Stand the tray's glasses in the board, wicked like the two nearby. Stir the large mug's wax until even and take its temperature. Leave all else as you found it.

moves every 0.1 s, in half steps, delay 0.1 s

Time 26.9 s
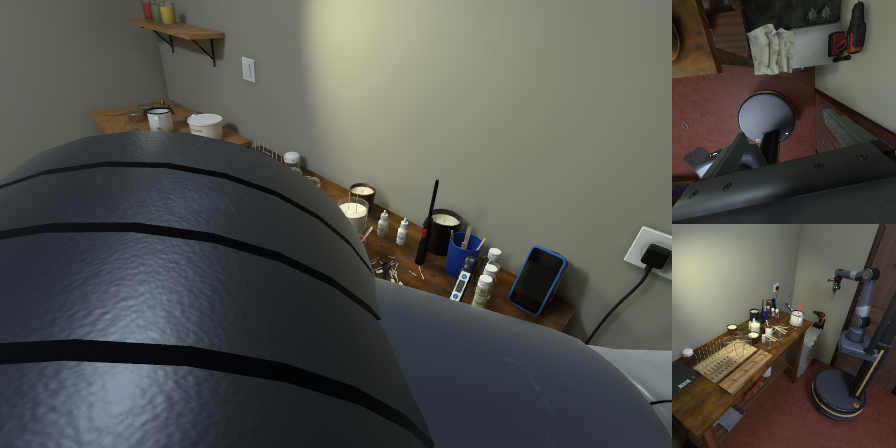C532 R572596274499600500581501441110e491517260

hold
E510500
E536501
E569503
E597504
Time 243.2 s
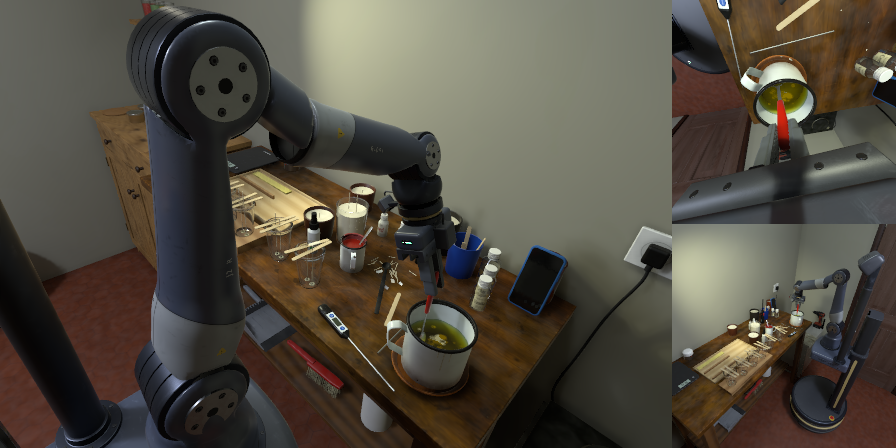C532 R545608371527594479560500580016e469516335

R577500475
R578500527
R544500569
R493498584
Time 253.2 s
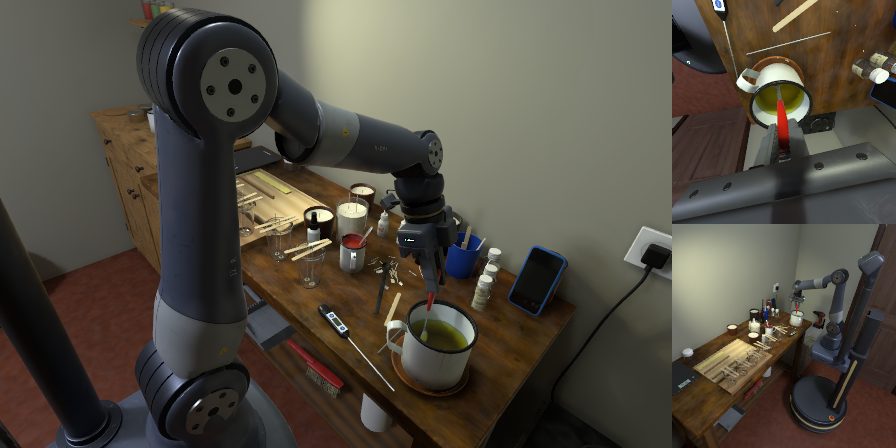C532 R545608372527594479561500580016e470516336

R569500459
R584498507
R558500555
R514500582
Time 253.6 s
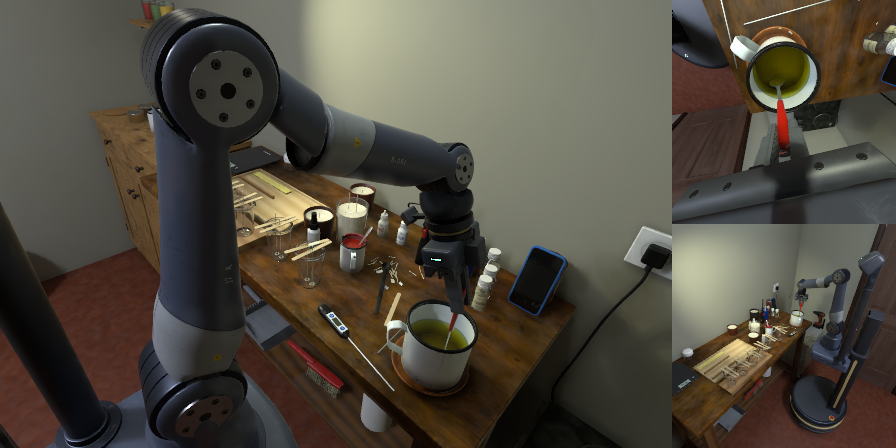C532 R557608364526594479561501579016e475517336

R462498569
R424498534
R421498478
R446500433
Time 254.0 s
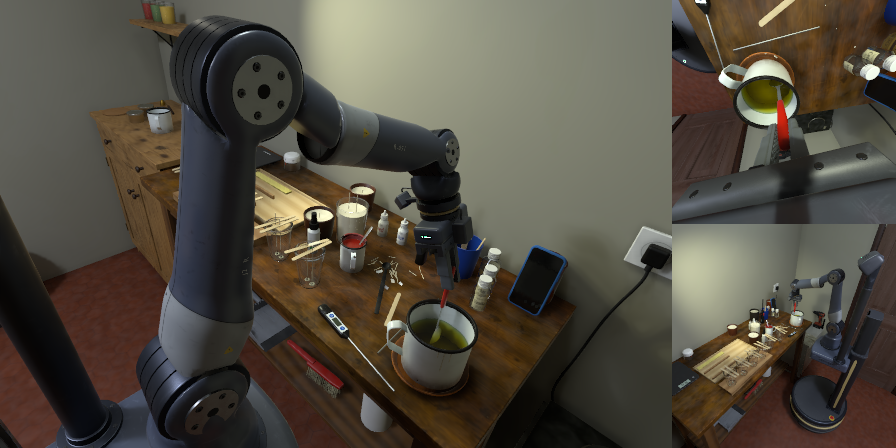C532 R551608377527594478561501580016e476518340

R498500417
R547498430
R577500478
R580500526
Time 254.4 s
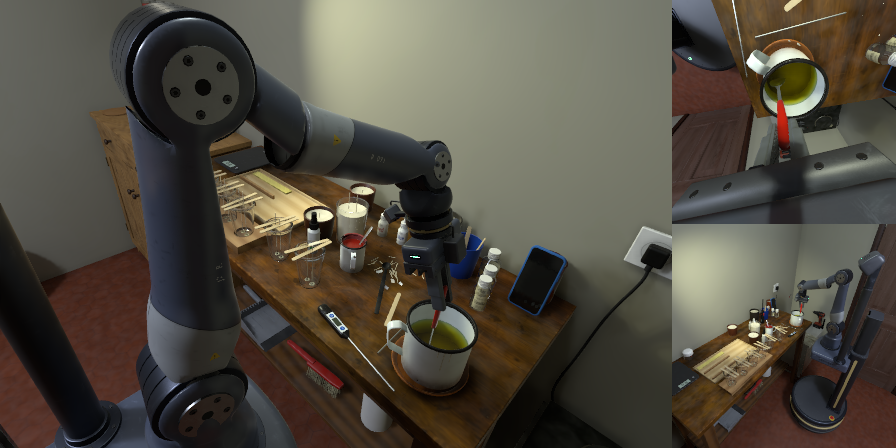C532 R547608364527594479561500580016e470516333

R541500569
R492498582
R443498555
R418500514
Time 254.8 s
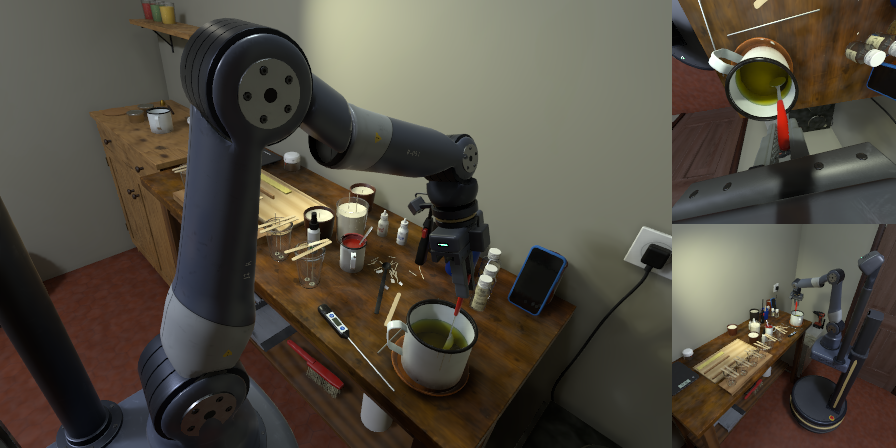C532 R558608374527594478561501579016e479518341

R430498460
R465498422
R519500420
R563500446
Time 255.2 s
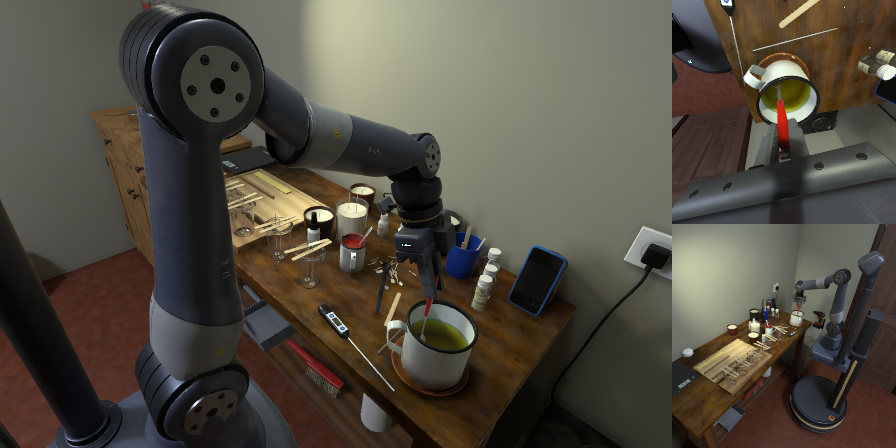C532 R545608368527594479561500580016e469516334

R581500499
R570500547
R521500575
R472498577
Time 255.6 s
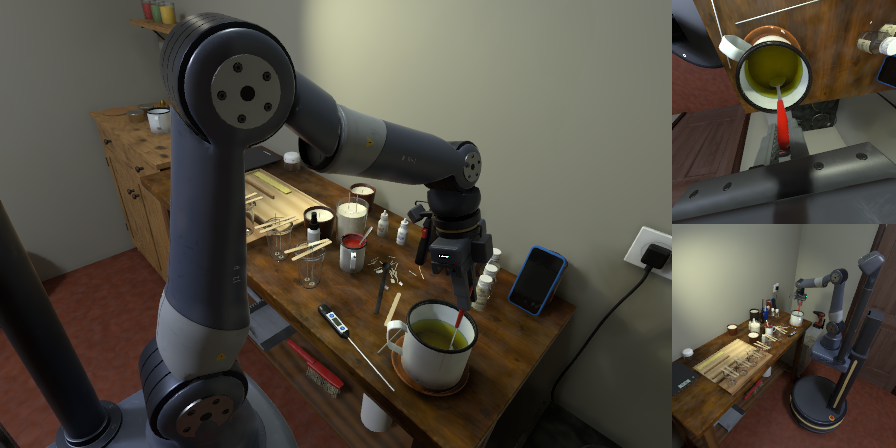C532 R559608367526594479561501579016e478518338

R435498536
R425500492
R448500479
R481498489
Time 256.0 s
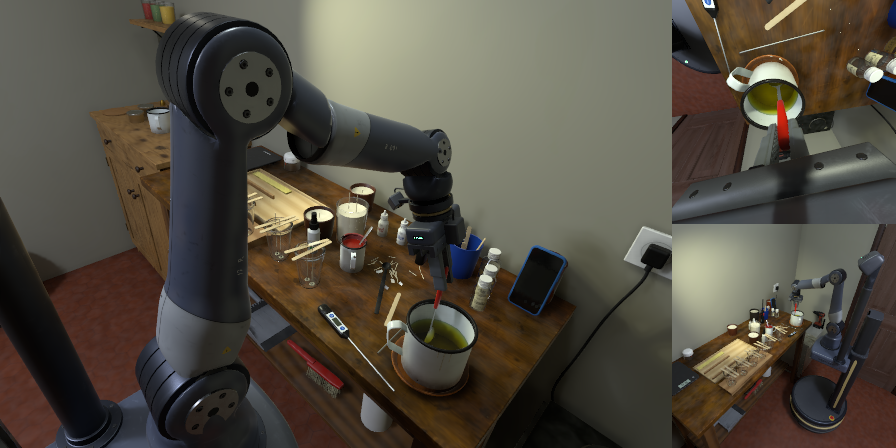C532 R549608375527594479561500580016e473517339

R499500498
hold
hold
hold
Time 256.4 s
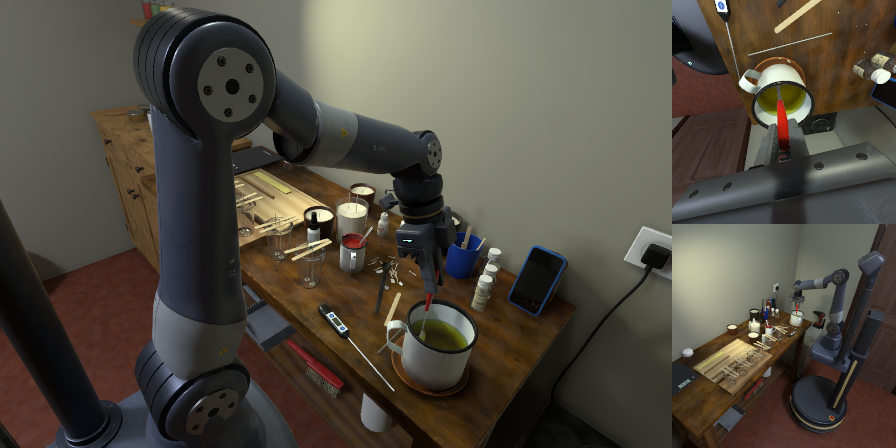C532 R546608374527594479561501579016e472516337

hold
R493498461
R496498428
R528498431
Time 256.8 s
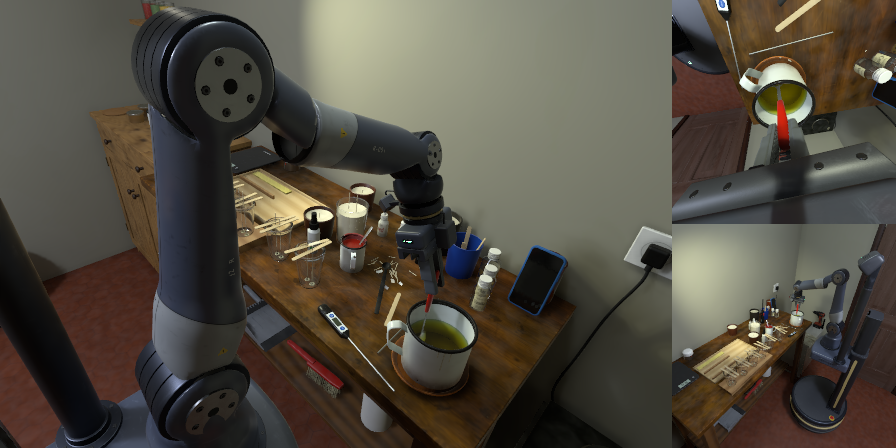C532 R546608374527594479561501580016e470516336

R568500462
R580500512
R561500556
R512500579
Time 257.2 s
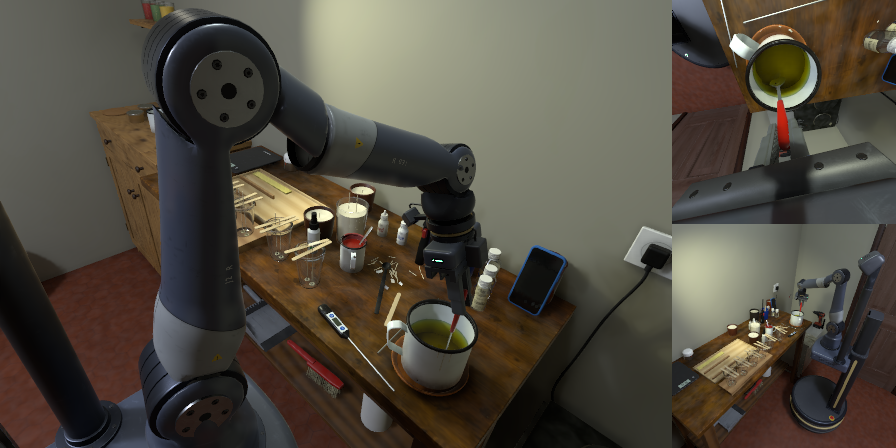C532 R555608362526594479561501579016e475517336

R464498572
R428498533
R417498488
R442498442
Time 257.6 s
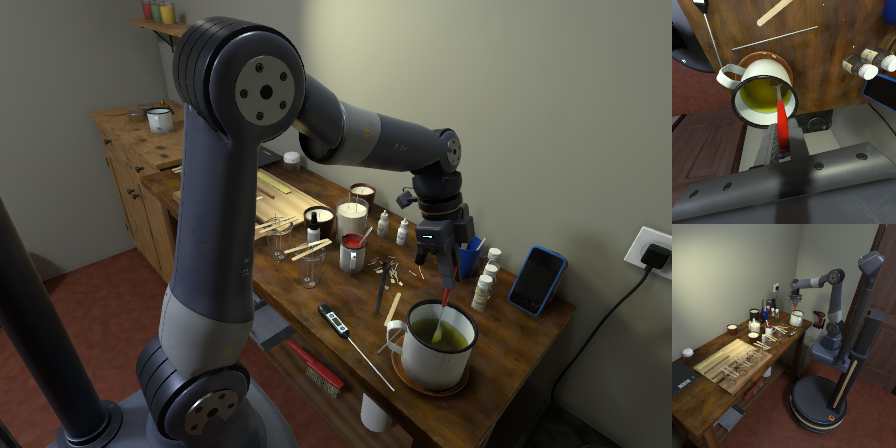C532 R552608377527594478561501580016e476518341

R485500419
R536502428
R572500460
R578498513
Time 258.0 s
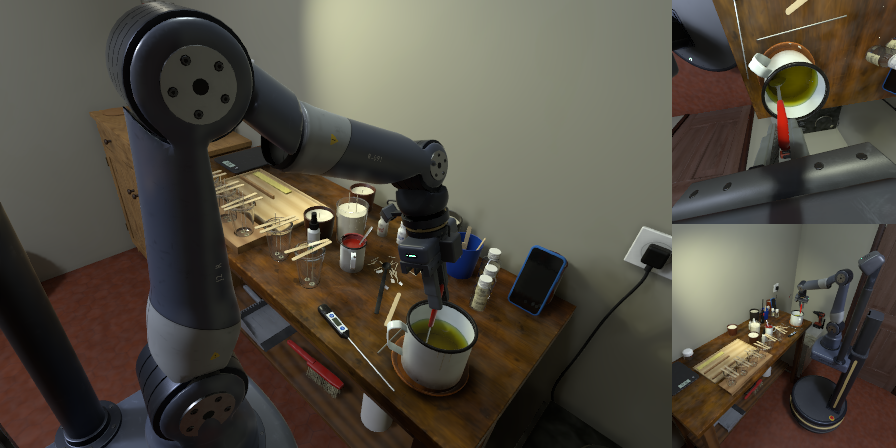C532 R546608365527594479561500580016e469516333

R561498556
R513500578
R467500573
R433498530
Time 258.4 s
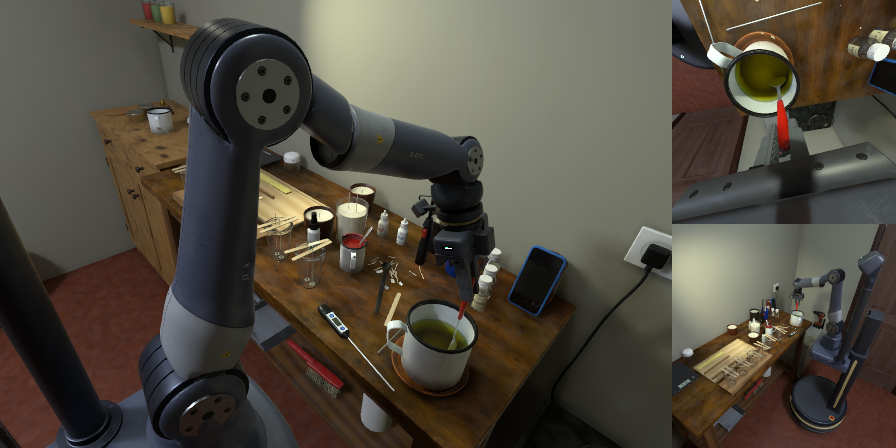C532 R560608370526594479561501579016e480518341

R427498488503500501500
R461500471508500509500
R505502475512500518500
R532506476517500525500
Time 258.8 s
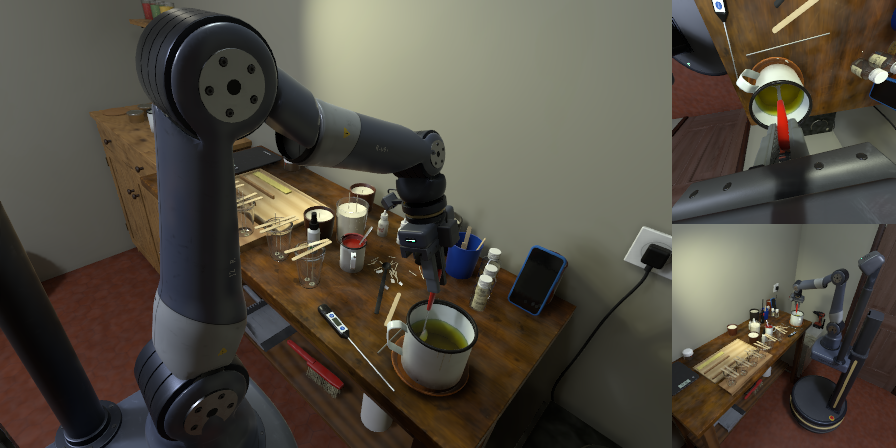C532 R547608374527594480561500580016e472517337

R541510475520500527500
R543514474522500529500
R541516475522500529500
R537518476523500528500
